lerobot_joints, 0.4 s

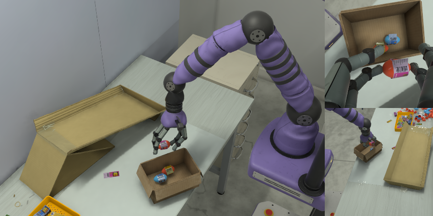R joints -21 29 5 112 24 43 -41, 424 258 158, -16 28 -95, 68 73 10, 55, tips 18 1 142, 18 72 147, -18 62 147, -18 0 141. Torso joints 522. Camera -40 1079 1302, 37 -60 -71, -85 -53 0
{"j1.pos": -20.9, "j2.pos": 28.6, "j3.pos": 5.0, "j4.pos": 112.5, "j5.pos": 24.1, "j6.pos": 43.3, "j7.pos": -41.1, "grip.pos": 43, "thumb_x.pos": 18.4, "thumb_y.pos": 1.1, "thumb_z.pos": 141.7, "index_x.pos": 18.4, "index_y.pos": 71.8, "index_z.pos": 146.6, "middle_x.pos": -18.4, "middle_y.pos": 62.0, "middle_z.pos": 146.8, "ring_x.pos": -18.4, "ring_y.pos": -0.2, "ring_z.pos": 140.9, "t1.pos": 521.9}

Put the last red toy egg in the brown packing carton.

{"j1.pos": -26.8, "j2.pos": 28.9, "j3.pos": 7.5, "j4.pos": 117.4, "j5.pos": 25.9, "j6.pos": 38.4, "j7.pos": -43.0, "grip.pos": 44, "thumb_x.pos": 18.4, "thumb_y.pos": 1.2, "thumb_z.pos": 142.1, "index_x.pos": 18.4, "index_y.pos": 71.9, "index_z.pos": 146.5, "middle_x.pos": -18.4, "middle_y.pos": 45.8, "middle_z.pos": 148.7, "ring_x.pos": -18.4, "ring_y.pos": 11.8, "ring_z.pos": 132.9, "t1.pos": 521.9}
